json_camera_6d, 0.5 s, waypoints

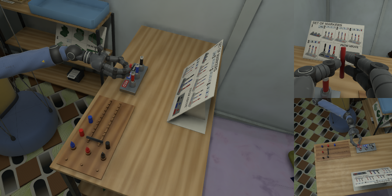R -97 -137 1050, 95 30 4, -19 72 -67, 6, tips 0 -15 176, 15 13 178, -15 13 178. Base. Camera 886, 8 -65 -76
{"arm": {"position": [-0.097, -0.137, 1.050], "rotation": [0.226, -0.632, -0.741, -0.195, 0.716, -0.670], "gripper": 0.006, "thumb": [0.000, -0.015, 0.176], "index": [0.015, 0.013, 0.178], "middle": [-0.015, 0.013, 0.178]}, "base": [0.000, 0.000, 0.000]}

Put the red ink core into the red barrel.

{"arm": {"position": [-0.081, -0.166, 1.080], "rotation": [0.075, -0.653, -0.754, -0.232, 0.724, -0.650], "gripper": 0.000, "thumb": [0.000, -0.011, 0.175], "index": [0.015, 0.010, 0.177], "middle": [-0.015, 0.010, 0.177]}, "base": [0.000, 0.000, 0.000]}
